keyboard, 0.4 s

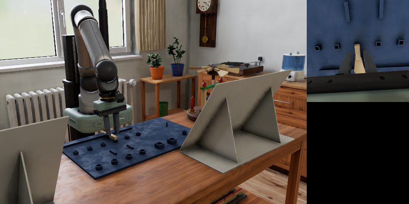R -155 380 993, 4 100 2, -78 5 -63, 25. Base. Camera 431, 0 26 96, 100 1 0

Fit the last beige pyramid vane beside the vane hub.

> f13 w1
